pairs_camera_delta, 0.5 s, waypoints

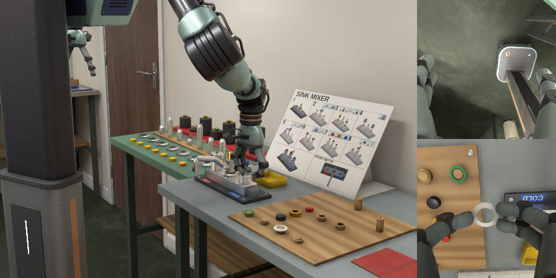R 113 101 1418, 0 97 24, -54 -20 81, 25, tips 0 -24 130, 12 18 131, -12 19 131. L -474 -245 1865, 0 97 24, 87 12 -48, 126, tips 0 75 145, 12 -74 147, -12 -74 147. Base. Camera 531, 0 -97 -24

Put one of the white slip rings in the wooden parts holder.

R: position x=+25 y=+77 z=-84 grip=-15 thumb thumb_x=+0 thumb_y=+9 thumb_z=-4 index index_x=+0 index_y=-7 index_z=-3 middle middle_x=+0 middle_y=-7 middle_z=-3 | L: position x=+0 y=+0 z=+0 | base forward=+0 left=+0 turn_left=+0.0
